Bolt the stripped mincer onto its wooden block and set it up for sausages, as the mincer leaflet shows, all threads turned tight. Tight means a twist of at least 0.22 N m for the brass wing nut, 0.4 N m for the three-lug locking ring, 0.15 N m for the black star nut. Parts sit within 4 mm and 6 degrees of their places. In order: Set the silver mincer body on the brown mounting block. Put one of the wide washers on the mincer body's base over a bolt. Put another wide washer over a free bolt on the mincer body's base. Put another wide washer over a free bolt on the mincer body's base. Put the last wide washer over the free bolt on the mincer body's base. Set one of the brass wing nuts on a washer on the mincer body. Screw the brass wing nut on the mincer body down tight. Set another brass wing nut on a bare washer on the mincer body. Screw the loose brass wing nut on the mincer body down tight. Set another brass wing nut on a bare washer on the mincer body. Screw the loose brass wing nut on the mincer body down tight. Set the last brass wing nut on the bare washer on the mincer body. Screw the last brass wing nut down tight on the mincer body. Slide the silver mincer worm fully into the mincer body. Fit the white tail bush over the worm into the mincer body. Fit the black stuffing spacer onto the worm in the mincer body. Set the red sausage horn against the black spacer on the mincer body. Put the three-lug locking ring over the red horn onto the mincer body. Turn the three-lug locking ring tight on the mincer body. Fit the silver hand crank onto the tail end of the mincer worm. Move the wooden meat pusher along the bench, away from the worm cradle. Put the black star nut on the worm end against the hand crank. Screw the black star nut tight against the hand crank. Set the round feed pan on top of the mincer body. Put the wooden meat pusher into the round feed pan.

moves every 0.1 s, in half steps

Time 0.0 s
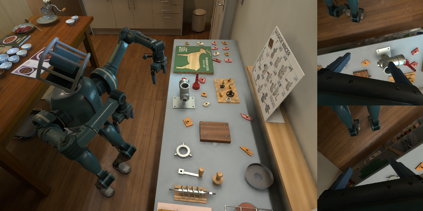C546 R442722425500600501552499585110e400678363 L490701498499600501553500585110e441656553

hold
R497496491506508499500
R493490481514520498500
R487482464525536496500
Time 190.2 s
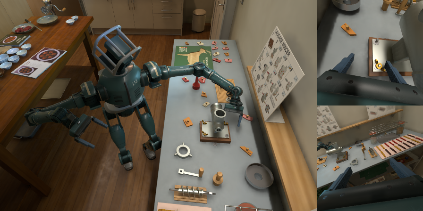C546 R420696388586539469466500406110e313710435 L602766452479573435404499529090e559717539

L528502532
L541500512
L545502495
L541502482
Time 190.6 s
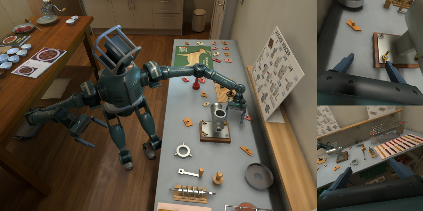C546 R421696388586539469466500406110e313710435 L609766456478573435405498530090e559718534

L523500467
L503500454
L490500448
L485500451
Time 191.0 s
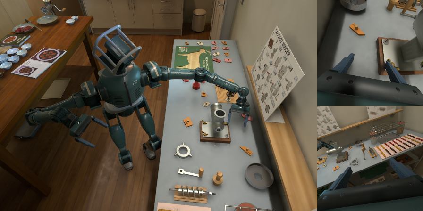C546 R421696388586539469466500406110e314710435 L611767449478573435405498530090e560719524

L473500466
L464500485
L457500506
L457500518
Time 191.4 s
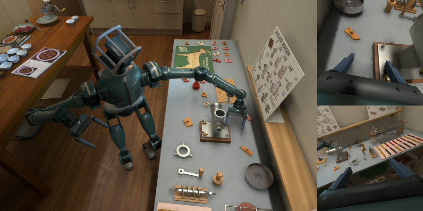C546 R421696388586539469466500406110e314710435 L604767445479573435404499529089e560718530

L471500530
L486500538
L503502549
L513504550
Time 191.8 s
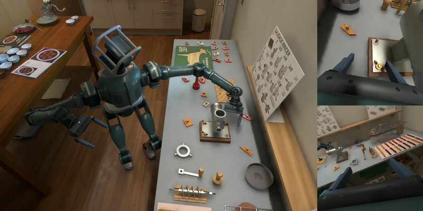C546 R420696388586539469466500406110e313710435 L601766452479573435404498529090e559717539

L527502536
L536500517
L525500508
hold
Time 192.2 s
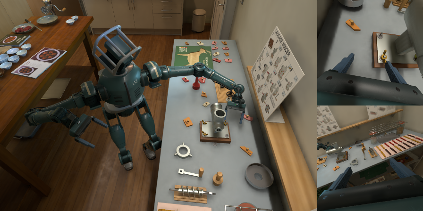C546 R421696388586539469466500406110e313710435 L607767457478573435405498530090e559718538

L502500500
L502500500
hold
L504500499
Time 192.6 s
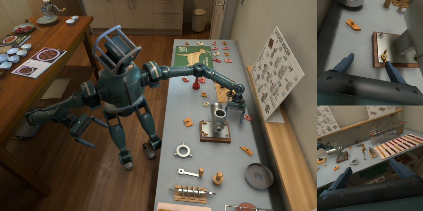C546 R421696388586539469466500406110e314710435 L607767457478573435405498530090e559718537

L522500491e505496468
L535500481
L525500467
L506502456
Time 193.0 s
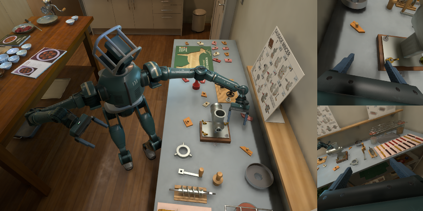C546 R421696388586539469466500406110e314710434 L612767453478573435405498530090e560718528

L493502452
L485500451
L474500460
L463500476
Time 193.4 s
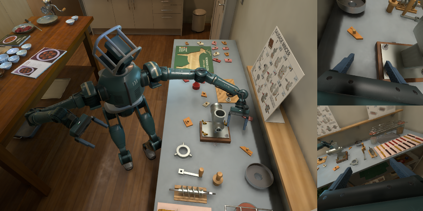C546 R421696388586539469466500406110e314710434 L608767444478573435405498530090e560718524

L458500500
L457500514
L470500528
L484502538
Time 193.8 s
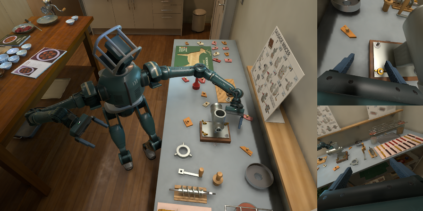C546 R421696388586539469466500406110e314710434 L601767448479573435404499529089e559717535

L501502549
L513504550
L526504542
L535500521
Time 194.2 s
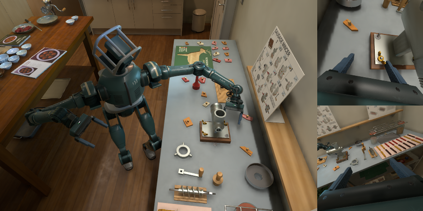C546 R421696388586539469466500406110e314710434 L604767457479573435404498529090e558717540

L542500502
L544502486
L528502472
L510502459
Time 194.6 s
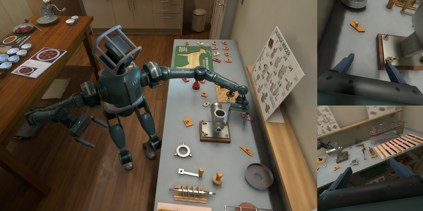C546 R421696388586539469466500406110e314710434 L612767453478573435405498530090e560718529

L495498451
L487498450
L476500458
L466500473
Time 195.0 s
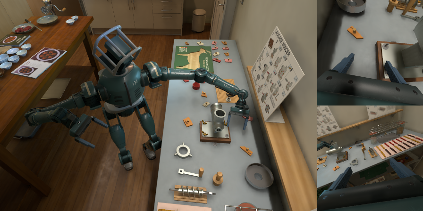C546 R421696388586539469466500406110e314710434 L608767444478573435405498530090e560719523

L458500496
L456498512
L468500528
L483500536
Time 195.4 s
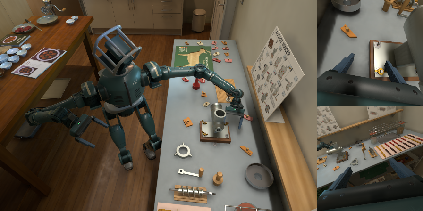C546 R421696388586539469466500406110e314710434 L601767447479573435404499529089e559717534

L499502546
L509504550
L524504542
L533500523
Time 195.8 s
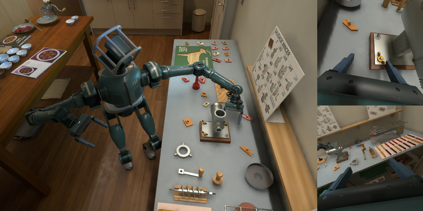C546 R421696388586539469466500406110e314710434 L604767456479573435404498529090e558717540

L529500508
L520500501
L519500497e501494482
L519500497
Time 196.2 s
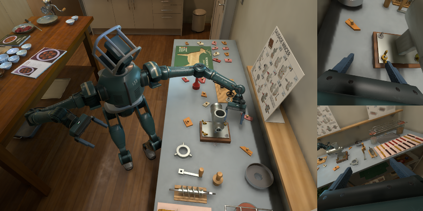C546 R420696388586539469466500406110e314710434 L607767456477573436405497531092e559717535

hold
L514500498
hold
hold
hold
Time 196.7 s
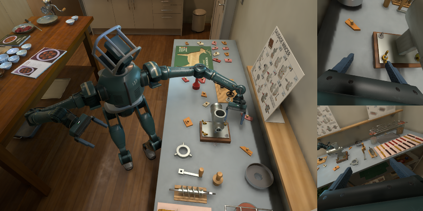C546 R420696388586539469466500406110e314710434 L607767456476573436405497532092e559717534

L519500497
L523500495
L525500494
L527498492
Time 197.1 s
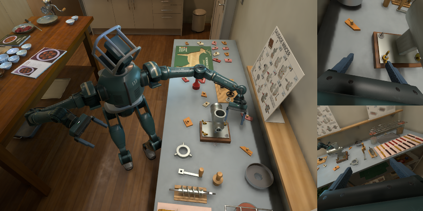C546 R420696389587539469466500406110e314710434 L608768456475573436406496533093e559718531

L527498492499492496507
L525498494497490495500
L525498494
hold
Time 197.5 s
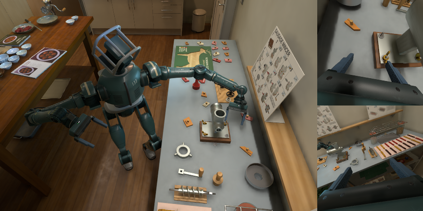C546 R420696389587539469466500406110e314710434 L608768456475573437406496534094e559718530

hold
L528498490
L528498486
hold
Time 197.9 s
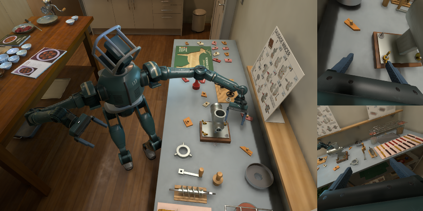C546 R420696389587539469466500406110e314710434 L608768456474573437406496534094e560718529

hold
L528498488
hold
hold
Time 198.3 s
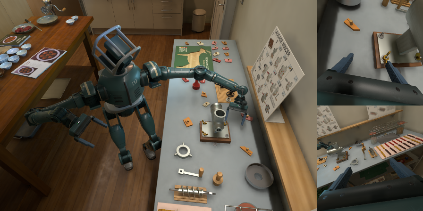C546 R420696389587539469466500406110e314710434 L608768455474574438406496535094e560718528

L519494497
L511488508
L508464511497488495500
L508440517497490493500
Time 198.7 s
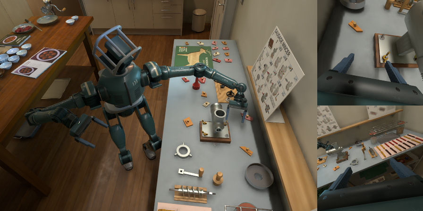C546 R421696388586539469466500406110e314710434 L609763457479573435404499529090e559716535

L502420531494486485500
L507406550492478474500
L509398562490474470500
L507400564491476468500
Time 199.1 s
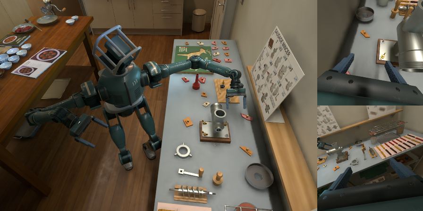C546 R421696388586539469466500406110e314710434 L611743468503571429403518513090e554713555

L495406564495486469500
L476406565500496472500
L454416562507512477500
L435426557513526480500
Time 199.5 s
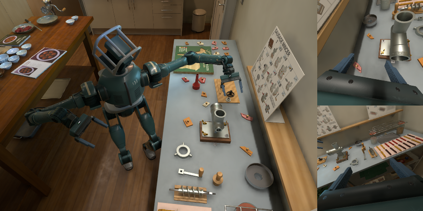C546 R421696388586539469466500406110e314710434 L604724481517569430408537515090e547714569

L417436538518536490500e495504503
L415448512520538503500e518498474
L442474457515526524500
L477504412508506544500
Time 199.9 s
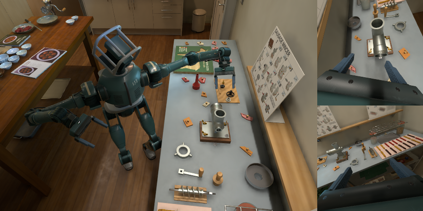C546 R420696389586539469466500406110e314710434 L590715479498577436411528536090e549714566

L497520394503494549500
L506520406500490542500
L504514430497492532500
L503512452499494522500
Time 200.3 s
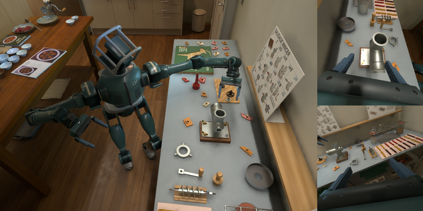C546 R421696388586539469466500406110e314710434 L591719462480574435405501531090e556710549

L504506474
L501502490499498504500
hold
hold
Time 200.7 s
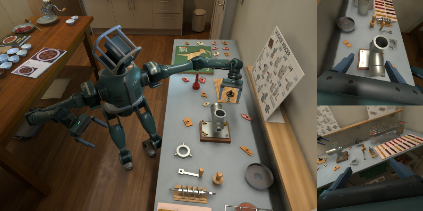C546 R421696388586539469466500406110e314710434 L591719459478573435404498529090e557710546

B499501501
B494504511
B486511528
B477517545
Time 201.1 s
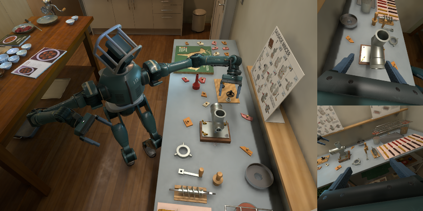C546 R428696392588539473471501404110e317710434 L595719473482573434403498524090e556710554

B471522556
B470523559
B473520553
B480515540
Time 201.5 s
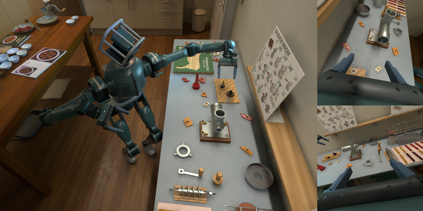C546 R450696410591539488487500401110e334710432 L602720516493573432400498508090e550710590

B489508521
B495505512
B493509520
B486517537
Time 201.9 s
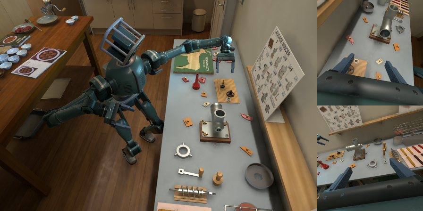C546 R458696416592539494493501400110e341710432 L602719531497573432400498502090e547710603

B480524551
B477527557
B477527556
B481523547
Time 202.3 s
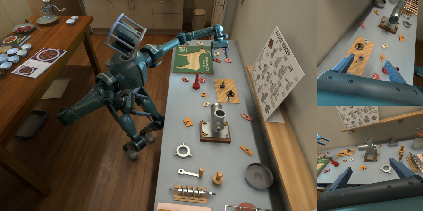C546 R479696437592539508509500400110e360710433 L603719574508573432401498486090e537710634

B488515531
hold
hold
hold
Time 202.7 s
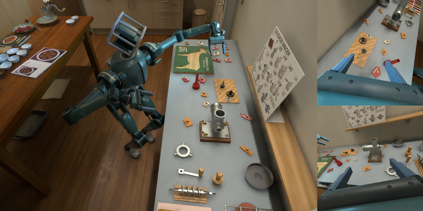C546 R483696442591539512512500401110e367710434 L602719583510573432402498483090e532710645

hold
hold
hold
hold
hold
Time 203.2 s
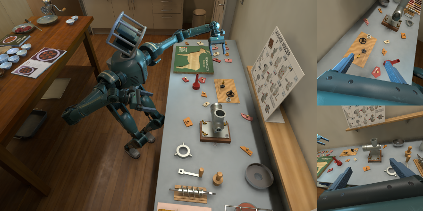C546 R483696442591539511512500401110e366710434 L602719583510573432402498483090e532710645

L507518495498500500460
L514538486496500499460
L524562477494502497460
L530578472492502497461
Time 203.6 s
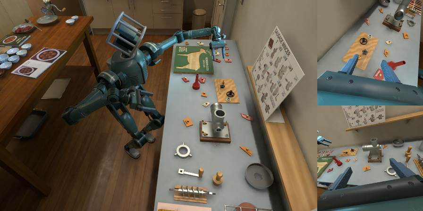C546 R483696442591539512512500401110e366710434 L606729580511571430401499484062e532712645

L535592469490502497500
L537594467488502496500
L535594469488500496500
L535594469490500497500
